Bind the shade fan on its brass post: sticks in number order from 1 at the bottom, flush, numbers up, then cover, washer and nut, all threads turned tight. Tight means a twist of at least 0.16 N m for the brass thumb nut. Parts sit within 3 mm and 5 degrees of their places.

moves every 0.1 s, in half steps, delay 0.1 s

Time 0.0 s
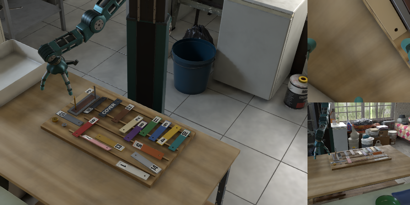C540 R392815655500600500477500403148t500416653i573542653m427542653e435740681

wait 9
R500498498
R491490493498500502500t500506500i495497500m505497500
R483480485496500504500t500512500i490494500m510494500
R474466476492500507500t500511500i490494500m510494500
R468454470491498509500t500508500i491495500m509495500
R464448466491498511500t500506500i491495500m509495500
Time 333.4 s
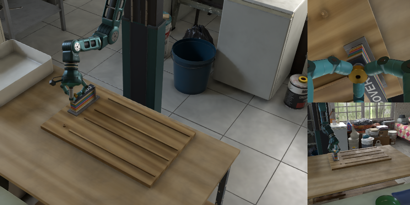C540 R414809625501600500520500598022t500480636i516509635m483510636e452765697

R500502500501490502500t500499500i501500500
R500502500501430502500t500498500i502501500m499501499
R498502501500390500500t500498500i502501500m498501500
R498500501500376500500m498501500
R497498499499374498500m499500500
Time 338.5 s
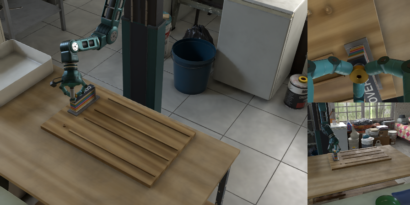C540 R414809625501600500509500600023t500480636i517510635m483510636e451765697

R502500499499524503500t500499500i501500500m499500500
R501500502501458502500t500499500i501501500m499501500
R499500503502406499500t500498500i502501500m498501500
R499500503502380499500t500498500
R497500499499374498500
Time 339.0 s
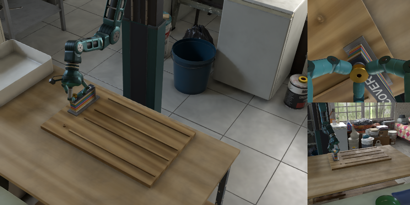C540 R414809625500600500490500600027t500478636i519511636m481511636e448764696

R497500499499374498500
R497500499499376498500
R500500500501374497500t500499500i501501500
R500498500501382497500t500503500i498499500m502499500
R500498500501424497500t500502500i499499500m501499500
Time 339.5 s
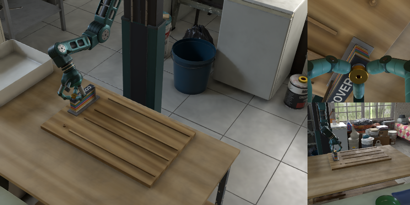C540 R414809625500600500407500536029t500477636i520511636m480511636e436753683

R500498500502470499500t500504499i496498498m504498498
Rt500505498i494497497m506496497
R500498500500508500500t500503498i497498498m504498497
R500500500500550500500t500503498i497498499m504498498
R500500500501594502500
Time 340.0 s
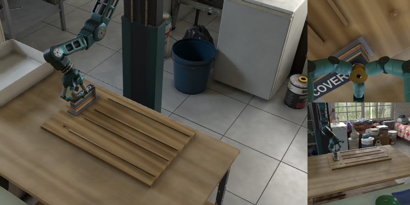C540 R414809625501600500402500518023t500480636i517510635m482510636e436752682

R500500500499620503500
R501500502498626501500i497498498m505497497
R503500501498626501500t500504498i496498498
R502500499500626500500i495497497m506497497
R504500499500624500500
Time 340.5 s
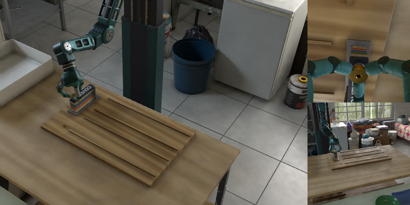C540 R414809625500600500467500594023t500480636i517510635m483510636e447763695

R502500499499616503500i496498498m504498498
R502500499499576503500t500501499i499499499m501499499
R502500499498524501500t500499500i501500500m499500500
R502500499500458500500t500498500i501501500m499501500
R499502503502406499500t500498500i502501500m498501500
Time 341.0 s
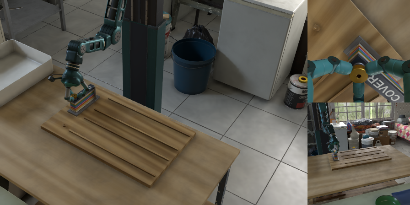C540 R415809625500600499528501596025t500479636i518510635m482510636e451765698

R498500501502380499500t500498500
R498500501500374500500
R499500498499374498500
R497500499499374498500i501500500
R497498499499376498500t500499500
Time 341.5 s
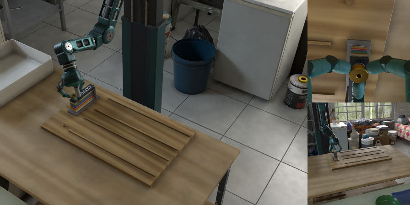C540 R414809625500600500431500572029t500477636i519511635m480511636e440758689

R499498498501384497500t500503500i499499501m502499500
R500498500501422497500t500501500i500500501m501499500
Rt500503499i497498499m503498498
R500500500500494500500t500502500i497498500m500500501
Rt500501500i498499499m502499499
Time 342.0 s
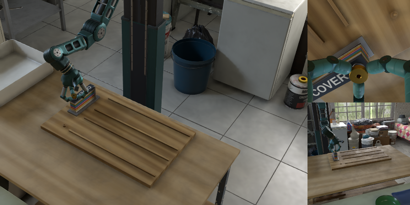C540 R414809625501600500401501513026t500479636i518511636m482511636e435751680

Rt500502499i496498498m505497498
Rt500503498i495497497m506496496
Rt500504498i494497497m506496497
Rt500503499i496498498m504498498
R500500500500526500500
